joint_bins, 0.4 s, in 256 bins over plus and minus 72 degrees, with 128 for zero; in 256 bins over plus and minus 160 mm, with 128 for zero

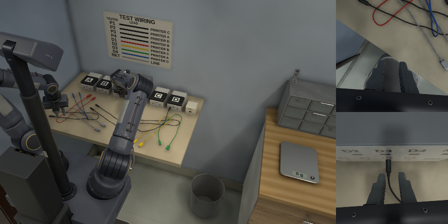R joints -12 61 22 70 -64 49 54, 643 17 63, 42 3 -90, 8 -100 0, 22. L joints -20 -4 -9 134 -38 50 63, 316 236 139, 18 10 -98, 50 -87 0, 24. Torso joints 516. Base. Camera -548 -595 1116, 72 21 -66, 31 -95 3

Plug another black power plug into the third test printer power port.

156 117 152 150 133 119 67 50 128 128 128 128 128 128 128 55 128 128 128 128
